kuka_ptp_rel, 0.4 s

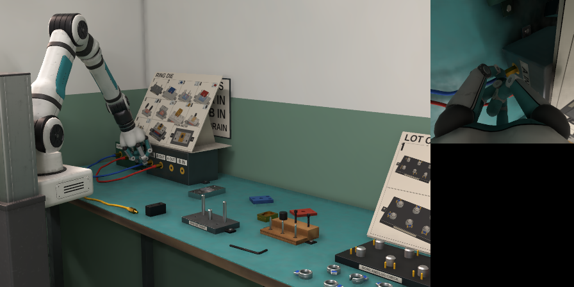R joints -19 27 110 -28 26 127, 631 141 56, 39 -9 -92, 7 -99 13, 2, tips 0 -4 141, -22 7 85, -7 2 131, -9 13 143, 14 6 110. Torso joints 586. Base. Camera -1006 -1432 531, 79 59 -18, 60 -80 -1

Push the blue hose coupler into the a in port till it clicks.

PTP_REL {A1 -0.18, A2 -0.45, A3 0.70, A4 -0.34, A5 -0.17, A6 0.53}
GRIP(0.0)
